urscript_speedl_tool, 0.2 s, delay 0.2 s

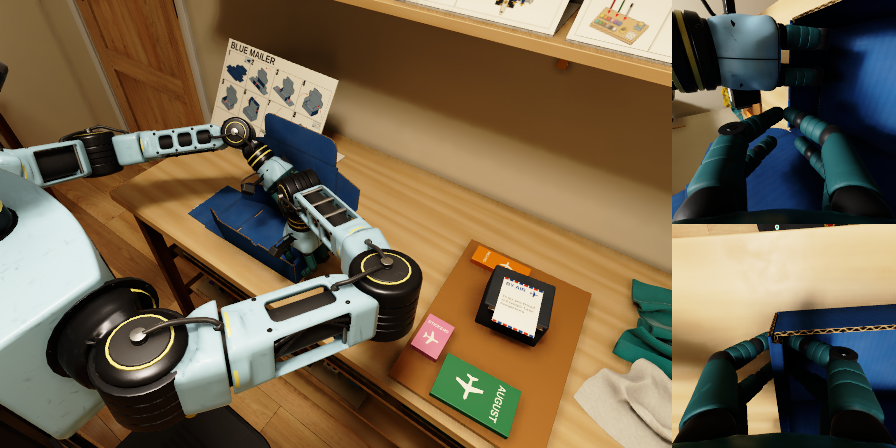R -59 711 559, 0 100 0, -78 0 63, 8, tips 19 -15 130, 19 9 129, -19 11 129, -19 -13 129. L -59 623 647, 67 58 -46, -47 82 34, 0, tips 19 6 132, 19 -7 132, -19 -16 131, -19 20 131. Base. Camera 743, 1 72 69, 100 -2 0

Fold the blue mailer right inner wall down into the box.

speedl(in_tool([0.000, -0.002, 0.000, 0.00, 0.00, 0.00]), a=5) # right
rq_move(242) # right
set_thumb([0.000, 0.000, 0.000]) # right
set_index([0.000, 0.000, 0.000]) # right
set_middle([0.000, 0.000, 0.000]) # right
set_ring([0.000, 0.000, 0.000]) # right
speedl(in_tool([0.001, -0.005, 0.005, -0.03, -0.01, -0.01]), a=5) # left
rq_move(255) # left
set_thumb([0.000, 0.000, 0.000]) # left
set_index([0.000, 0.000, 0.000]) # left
set_middle([0.000, 0.017, 0.000]) # left
set_ring([0.000, -0.014, 0.000]) # left
set_base([0.000, 0.000, 0.00])
